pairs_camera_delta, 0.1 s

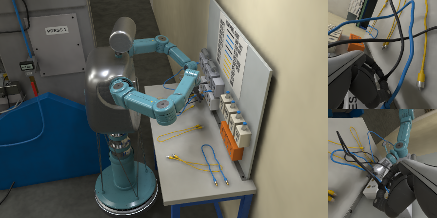R 191 -84 1743, 42 68 60, -14 -60 79, 2, tips 18 34 106, 20 58 107, 7 45 63. L 233 -53 1991, 38 72 59, -9 -60 79, 2, tips 17 -34 106, 19 -57 108, 7 -45 62. Base. Camera 1245, -2 -79 -61

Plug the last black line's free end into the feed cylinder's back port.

R: position x=+0 y=+0 z=+0 rotation rx=+0.0 ry=-0.1 rz=+0.0 grip=-2 thumb thumb_x=+1 thumb_y=+6 thumb_z=-3 index index_x=+1 index_y=-8 index_z=-5 middle middle_x=+0 middle_y=+1 middle_z=-1 | L: position x=+2 y=+6 z=+1 rotation rx=-0.7 ry=-5.1 rz=+4.2 grip=-2 thumb thumb_x=+1 thumb_y=-9 thumb_z=-4 index index_x=+1 index_y=+9 index_z=-5 middle middle_x=+0 middle_y=+0 middle_z=+0
